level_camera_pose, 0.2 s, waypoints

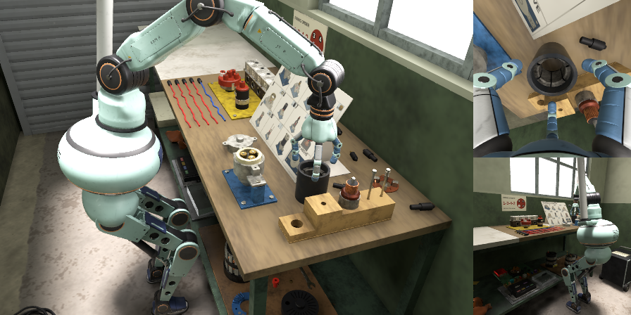R 218 614 905, 0 100 -1, 79 0 -62, 104, tips 0 -60 147, 52 30 147, -52 30 147. Base. Camera 1509, 0 55 84, 100 0 0
R555654476500600499579500438104t500500500i500500500m500500500 B500500500

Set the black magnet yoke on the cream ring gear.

R555658476500600499579500438104
